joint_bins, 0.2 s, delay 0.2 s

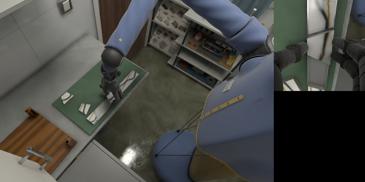R joints 111 8 -118 106 -61 12 17, 668 98 54, 0 0 -100, -98 18 0, 44, tips 0 -33 176, 15 33 178, -15 34 178. Torso joints 723. Base. Camera 388 507 985, 15 -47 -87, -90 -44 8

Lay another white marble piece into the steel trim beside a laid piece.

126 128 127 128 129 126 129 49 128 128 128 128 128 128 128 128 128 128 128 128 128
